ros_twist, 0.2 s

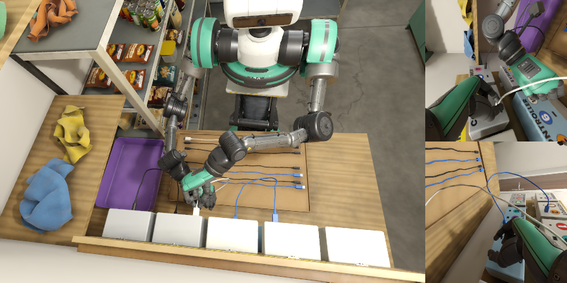R 611 -114 209, 68 9 -72, -15 99 -2, 13, tips 16 27 124, 15 67 125, 6 44 74, -10 40 66, -22 39 59. L 627 -109 369, 73 6 -68, -10 99 -1, 0, tips 18 -37 123, 17 -54 124, 7 -44 64, -10 -41 57, -22 -41 51. Base. Camera 699 50 1034, -38 -21 -90, -20 97 -14

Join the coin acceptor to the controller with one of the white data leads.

right_twist: {linear: {x: 0.000, y: 0.000, z: 0.000}, angular: {x: 0.00, y: 0.00, z: 0.00}}
right_gripper: {position: 0.013}
right_thumb: {thumb_x: 0.000, thumb_y: 0.000, thumb_z: 0.000}
right_index: {index_x: 0.000, index_y: 0.000, index_z: 0.000}
right_middle: {middle_x: 0.000, middle_y: 0.000, middle_z: 0.000}
right_ring: {ring_x: 0.000, ring_y: 0.000, ring_z: 0.000}
right_little: {little_x: 0.000, little_y: 0.000, little_z: 0.000}
left_twist: {linear: {x: 0.000, y: 0.000, z: 0.000}, angular: {x: 0.00, y: 0.00, z: 0.00}}
left_gripper: {position: 0.000}
left_thumb: {thumb_x: -0.002, thumb_y: -0.011, thumb_z: -0.005}
left_index: {index_x: 0.003, index_y: 0.009, index_z: 0.000}
left_middle: {middle_x: 0.000, middle_y: 0.000, middle_z: 0.000}
left_ring: {ring_x: -0.005, ring_y: -0.009, ring_z: -0.003}
left_little: {little_x: -0.002, little_y: -0.005, little_z: -0.004}
cmd_vel: {linear: {x: 0.000, y: 0.000}, angular: {z: 0.00}}
